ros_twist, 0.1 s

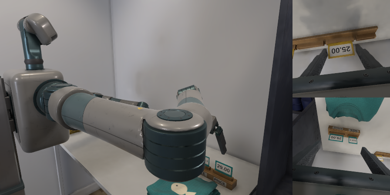R 537 -491 219, 52 0 -85, 0 100 0, 128. L 826 44 59, 71 0 -71, 1 100 0, 88. Base. Camera -114 -859 582, 64 73 -22, 75 -66 -2

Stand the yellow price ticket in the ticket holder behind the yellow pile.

right_twist: {linear: {x: 0.000, y: 0.000, z: 0.000}, angular: {x: 0.00, y: 0.00, z: 0.00}}
right_gripper: {position: 0.128}
left_twist: {linear: {x: 0.010, y: 0.000, z: 0.001}, angular: {x: 0.00, y: 0.00, z: 0.00}}
left_gripper: {position: 0.088}
cmd_vel: {linear: {x: 0.000, y: 0.000}, angular: {z: 0.00}}
